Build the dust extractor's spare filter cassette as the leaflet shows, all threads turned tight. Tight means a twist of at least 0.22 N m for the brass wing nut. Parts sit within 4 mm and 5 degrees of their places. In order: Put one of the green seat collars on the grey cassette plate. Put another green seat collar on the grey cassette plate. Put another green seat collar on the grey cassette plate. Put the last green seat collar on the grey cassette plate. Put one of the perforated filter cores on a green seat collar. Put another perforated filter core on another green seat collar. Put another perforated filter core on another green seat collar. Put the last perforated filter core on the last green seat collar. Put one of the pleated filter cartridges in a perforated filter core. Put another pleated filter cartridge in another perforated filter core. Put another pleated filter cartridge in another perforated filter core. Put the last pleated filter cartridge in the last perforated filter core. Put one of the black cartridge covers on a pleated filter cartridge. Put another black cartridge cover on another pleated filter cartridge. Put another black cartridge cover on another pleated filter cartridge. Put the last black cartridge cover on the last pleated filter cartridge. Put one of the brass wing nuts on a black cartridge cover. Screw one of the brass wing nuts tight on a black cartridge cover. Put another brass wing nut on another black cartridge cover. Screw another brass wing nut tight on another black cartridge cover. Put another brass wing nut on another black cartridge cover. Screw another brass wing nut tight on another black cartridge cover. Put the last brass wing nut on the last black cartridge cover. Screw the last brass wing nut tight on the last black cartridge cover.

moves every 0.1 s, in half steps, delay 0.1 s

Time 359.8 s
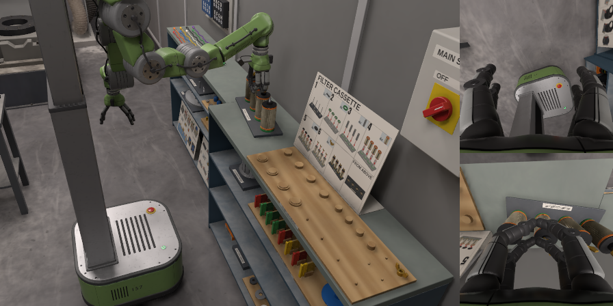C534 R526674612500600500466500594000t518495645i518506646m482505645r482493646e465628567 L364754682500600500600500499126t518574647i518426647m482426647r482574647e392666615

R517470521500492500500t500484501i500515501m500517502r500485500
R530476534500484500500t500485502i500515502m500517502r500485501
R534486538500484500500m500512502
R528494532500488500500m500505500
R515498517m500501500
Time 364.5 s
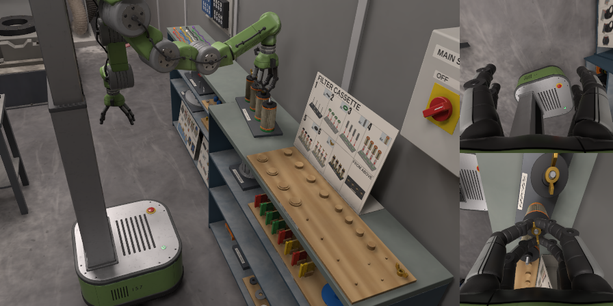C534 R534676620500600500590500544000t517490647i518504646m482510648r482496645e474629574 L364754682500600500600500499126t518574647i518426647m482426647r482574647e392666615

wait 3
Rt501523488i500476486m500467481r500522486
Rt500511495i500489494m500484493r500511494
Rt500499500i500500499m500500501r500499500
Rt500499500i500501500m500501500
Rt500499500i500501500m500501500r500499500
R500500498500500500500t500499500i500502500m500501499r500499500
R500500498t500497499i500504499m500503499r500496499
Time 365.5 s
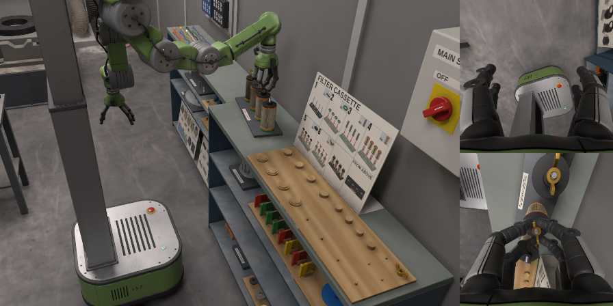C534 R534676620499600500588501547003t517488648i518507646m482512648r482493646e474629575 L364754682500600500600500499126t518574647i518426647m482426647r482574647e392666615

Rt501494499i500509500m500506499r500491500
Rm500504499
Rt501498500r500494501
Rt500501500
hold
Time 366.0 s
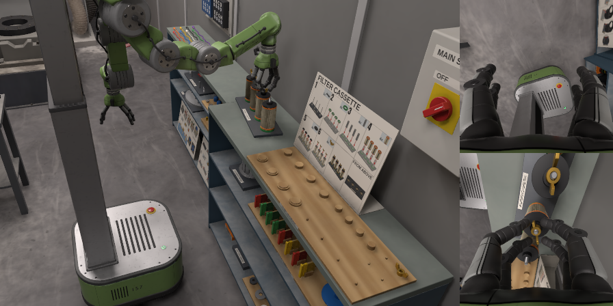C534 R534676620499600500588501547016t518483647i518515646m482516647r482484646e474629575 L364754682500600500600500499126t518574647i518426647m482426647r482574647e392666615

hold
R498478498t500496500i500505500m500504500r500495500
R498458494t500493500i500508500m500507500r500493500
R501452484t500494500i500507500m500506500
R504460464
R508478433
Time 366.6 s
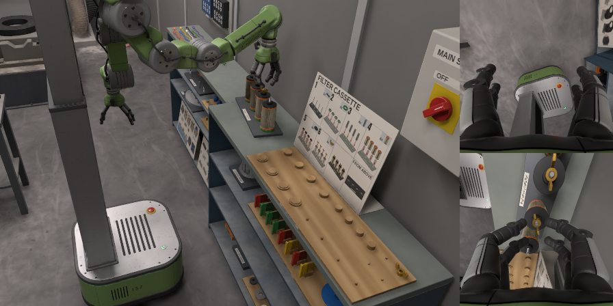C534 R534668617500600500588500547029t518477647i518523646m482523647r482478646e474626573 L364754682500600500600500499126t518574647i518426647m482426647r482574647e392666615

R514498405500502500500
R517512389
R517518385500502500500
R515522385500502498500
R515524387
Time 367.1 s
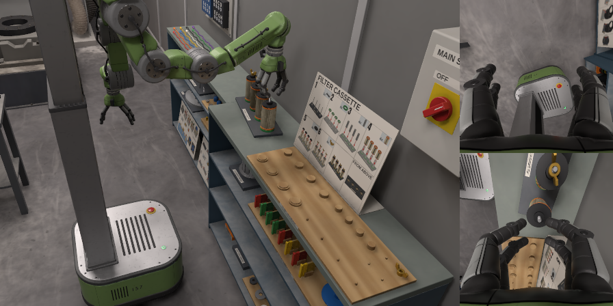C534 R538670590501600501589499546030t518477647i518523646m482523647r482477646e471632559 L364754682500600500600500499126t518574647i518426647m482426647r482574647e392666615

R515526389500502498500
R517528391
R517530391500502500500
R517528389500504500500
R515528389500504498500e497512454
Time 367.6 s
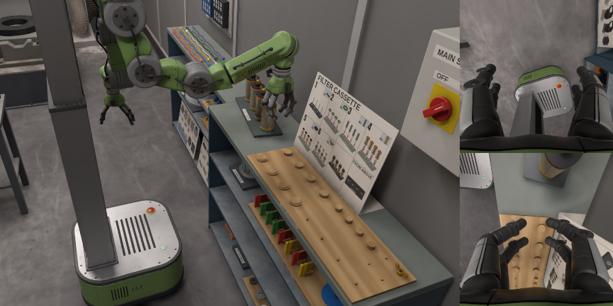C534 R543678562502600502590497544030t518477647i518523646m482523647r482477646e470638545 L364754682500600500600500499126t518574647i518426647m482426647r482574647e392666615

R515530391e495510456
R515532391500502498500e499510458
R515530391500502496500e501510458
R515528391
R515530391500502498500
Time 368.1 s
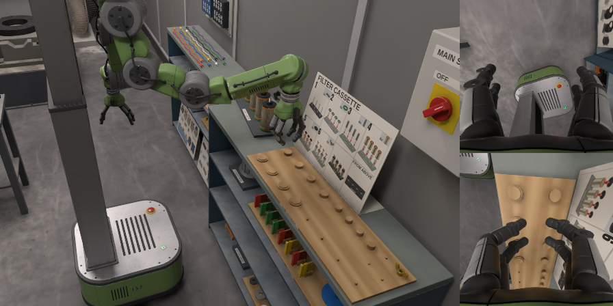C534 R547686533504600503590496543030t518477647i518523646m482523647r482477646e470640534 L364754682500600500600500499126t518574647i518426647m482426647r482574647e392666615

R515530391500504498500
R515530391
R515530391500502496500
R515530395
R512526405
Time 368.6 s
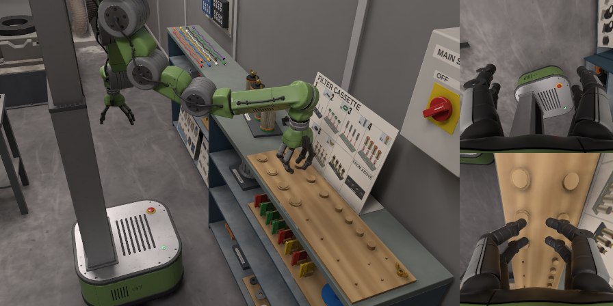C534 R552695505505600503591494541030t518477647i518523646m482523647r482477646e474639522 L364754682500600500600500499126t518574647i518426647m482426647r482574647e392666615

R511520421498502498500
R507514445
R504506466
R501502484
hold
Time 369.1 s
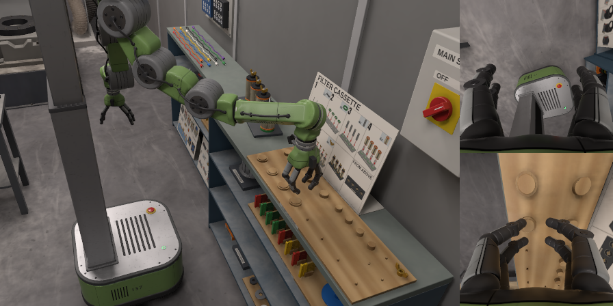C534 R554698492505600503591494540030t518477647i518523646m482523647r482477646e478637515 L364754681500600500600500499126t518574647i518426647m482426647r482574647e392666615

hold
hold
hold
hold
R496498504
hold
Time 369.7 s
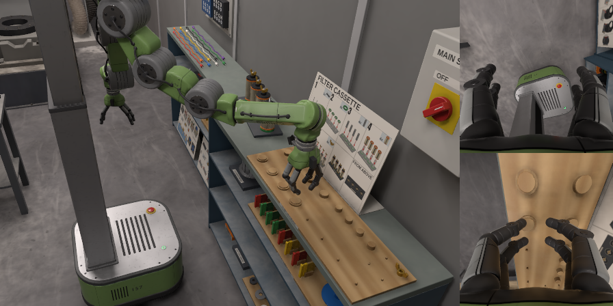C534 R554698492505600502591494540030t518477647i518523646m482523647r482477646e478637515 L364754681500600500600500499126t518574647i518426647m482426647r482574647e392666615

hold
hold
hold
B501495500
B504487500
B507477500
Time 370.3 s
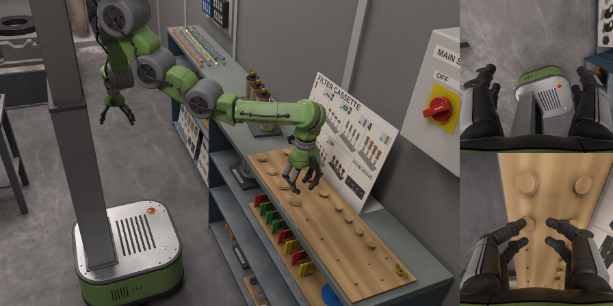C534 R554698492506600502591494540030t518477647i518523646m482523647r482477646e478637515 L364755681500600500600500499126t518574647i518426647m482426647r482574647e392666614

B510468499
B512459499
B514452499
B515446500
B517441499
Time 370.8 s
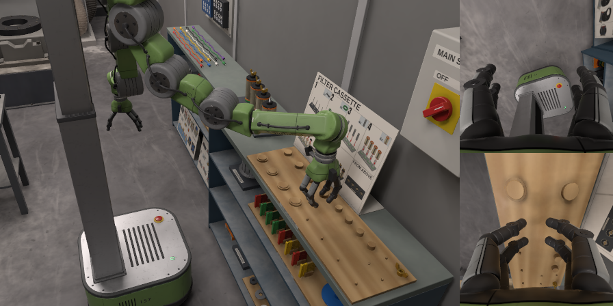C534 R568698472505600502592494540030t518477647i518523646m482523647r482477646e492637496 L379754662500600500600500499126t518574647i518426647m482426647r482574647e407666595

B518438499
B519437499
B519436500
B518437499
B517440499
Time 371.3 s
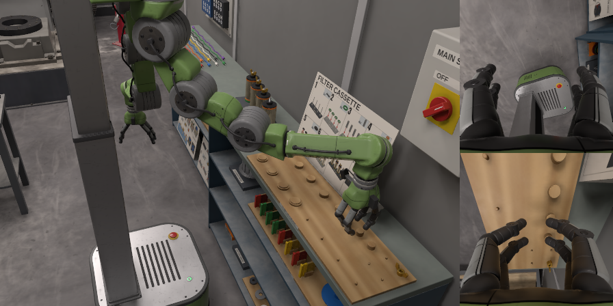C534 R589698444505600502592494540030t518477647i518523646m482523647r482477646e513637468 L400754635500600500600500499126t518574647i518426647m482426647r482574647e427666568

R496496500 B516445499
B515450499
B512457499
B510465500
B507474500
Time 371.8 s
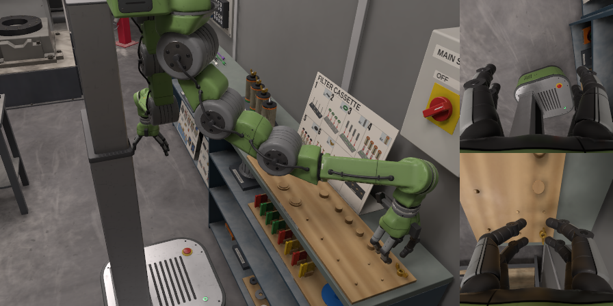C534 R603699424505600503592494539030t518477647i518523646m482523647r482477646e525637450 L415754615500600500600500499126t518574647i518426647m482426647r482574647e441666550

B505484500
B502493500
hold
hold
hold
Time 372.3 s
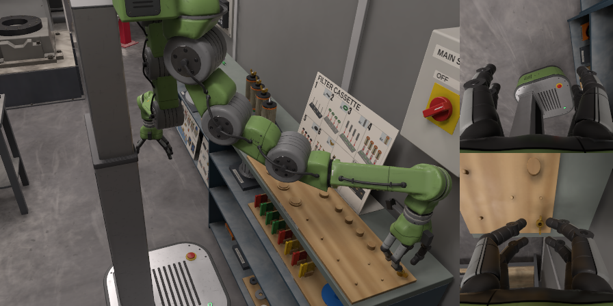C534 R606698420505600502592494539030t518477647i518523646m482523647r482477646e530637444 L418754611500600500600500499126t518574647i518426647m482426647r482574647e445666544

hold
hold
hold
hold
hold
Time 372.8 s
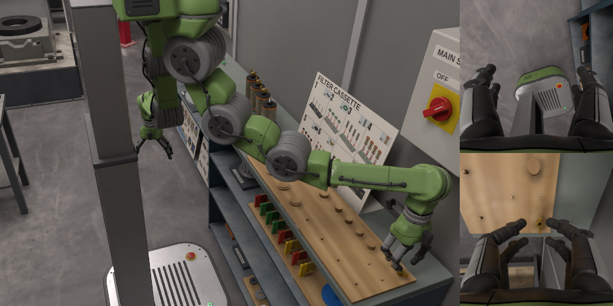C534 R607698420505600502592494539030t518477647i518523646m482523647r482477646e530637444 L418754611500600500600500499126t518574647i518426647m482426647r482574647e445666544

hold
hold
R508508499500504500500t500505500i500496500m500495500r500504500
R518520499500506500500
R516532501500506500500t500505500i500496500m500495500r500504500
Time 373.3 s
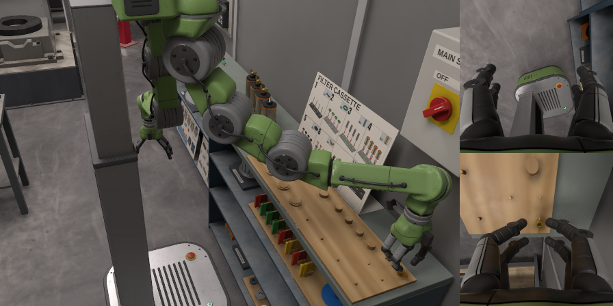C534 R608700420505600502593494537024t518481647i518521646m482520647r482480646e532636444 L418754611500600500600500499126t518574647i518426647m482426647r482574647e445666544

R506538502500504498500t500505500i500496500m500495500r500504500
R500534500i500496500m500496500r500504500
R498524500t500501500i500498500m500499500r500501500
R498510500t500505498i500493498m500492497r500507498
Rt500501500i500498500m500499500r500502500
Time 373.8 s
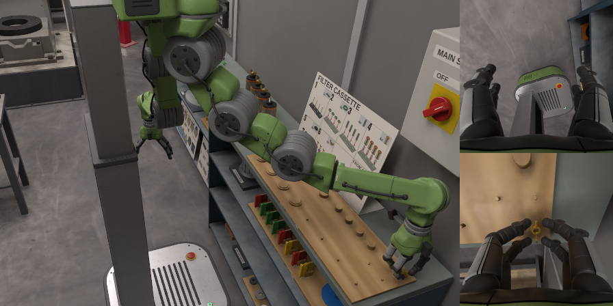C534 R609708420506600502593494536015t518485647i518517646m482515647r482484646e533636443 L418754611500600500600500499126t518574647i518426647m482426647r482574647e445666544

Rt500503499i500496499m500496499r500504499
Rt500498501i500501501m500503501r500499501
Rt500501501i500499501m500499501r500501501
Rt500503501i500497501m500497501r500503501
Rt500505500i500496500r500504500
Rt500506500i500495500m500495500r500505500
Rt500505500i500495500m500494500r500505500
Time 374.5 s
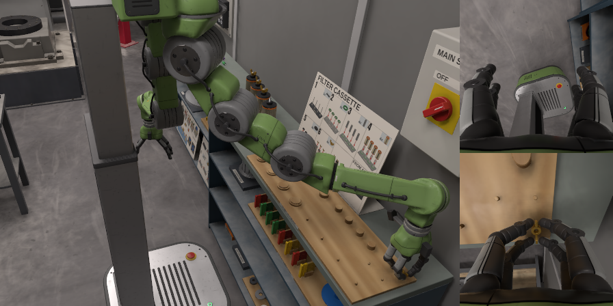C534 R610708420506600502593494536004t518491647i518511647m482510647r482490647e533637443 L418754611500600500600500499126t518574647i518426647m482426647r482574647e445666544

Rt500502500i500495500r500505500
Rt500503498i500496498m500496498r500504498
Rt500508496i500490495m500490495r500510495
Rt500512494i500484492m500484491r500516492
Ri500484492m500483491r500516492
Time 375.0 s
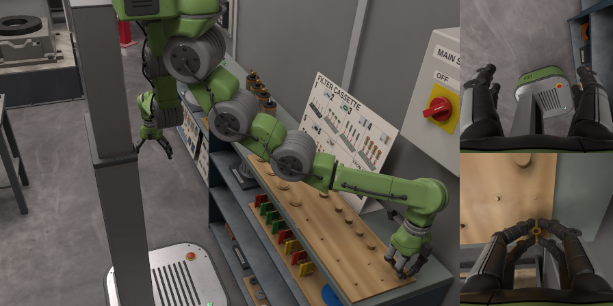C534 R609708420506600502593494536000t518493647i518509647m482508647r482492647e533637443 L418754611500600500600500499126t518574647i518426647m482426647r482574647e445666544

R498494500m500484492
R498478500
R496460502
R486452507
R475452512500496500500
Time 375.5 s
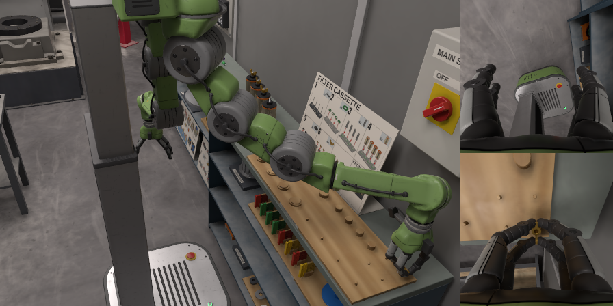C534 R609703420506600502593494536000t518493646i518508646m482507646r482492646e532637444 L418754611500600500600500499126t518574647i518426647m482426647r482574647e445666544

R455460523500484502500
R442464534500472502500
R442472538500466502500
R452478535500464502500
R460482535498462504500
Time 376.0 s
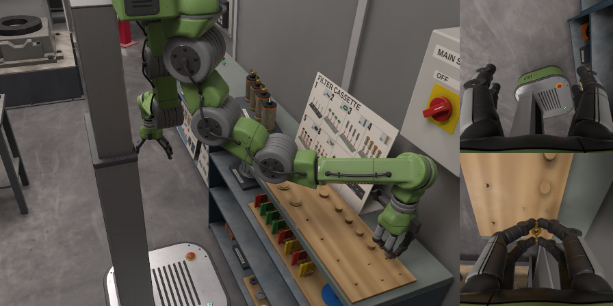C534 R598694427506600503584494553000t518493646i518508646m482507646r482492646e521643449 L418754611500600500600500499126t518574647i518426647m482426647r482574647e445666544

R462482536498460504500
R464482538500460502500
R466482538500460502500
R468480540500460502500
R468480540500462502500
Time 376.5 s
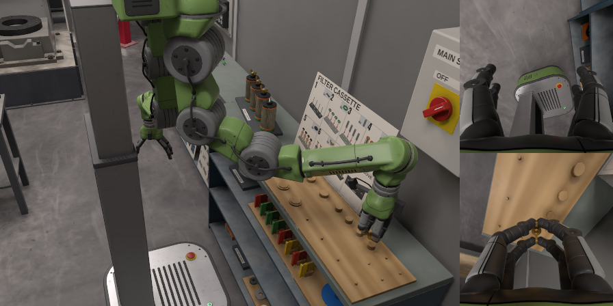C534 R589689436504600503561495579000t518493646i518508646m482507646r482492646e513643454 L418754611500600500600500499126t518574647i518426647m482426647r482574647e445666544

R471482542500462502500
R473482544498462502500
R475482544498462502500
R475482544500460502500
R477482544500460502500
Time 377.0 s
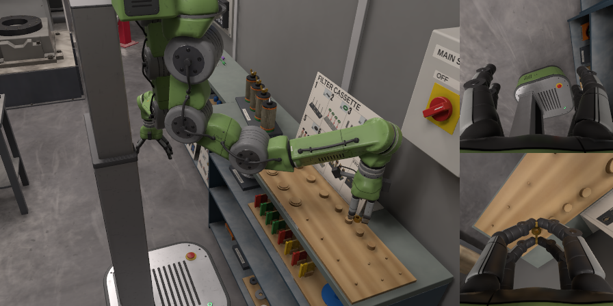C534 R582685446502600503534497594000t518493646i518508646m482507646r482492646e508642458 L418754611500600500600500499126t518574647i518426647m482426647r482574647e445666544

R479482545500462502500
R481482547500462500500
R481484547500462500500
R483484545500462500500
R483482547500462502500
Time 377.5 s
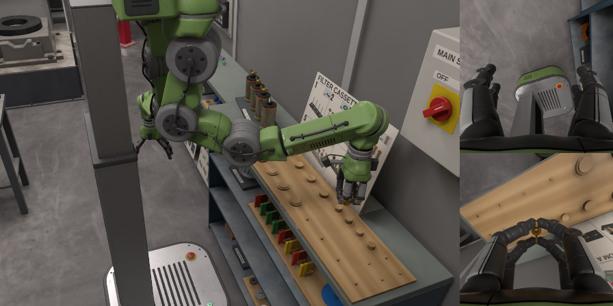C534 R577680459501600502496498600000t518493646i518508646m482507646r482492646e503639462 L418754611500600500600500499126t518574647i518426647m482426647r482574647e445666544

R485482549500462500500
R487482549498462500500
R487484547498462500500
R489482549500462500500
R489482549500462500500
